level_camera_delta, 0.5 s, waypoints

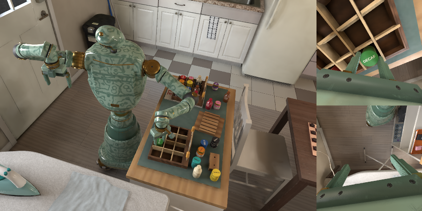R -497 812 956, 0 100 0, 99 0 -11, 110. L 77 1080 792, 0 100 0, -85 0 -52, 45. Base. Camera 1149, 5 70 71, 100 -6 0

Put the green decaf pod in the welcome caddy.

R500500500 L500500500500500500515 B500500500
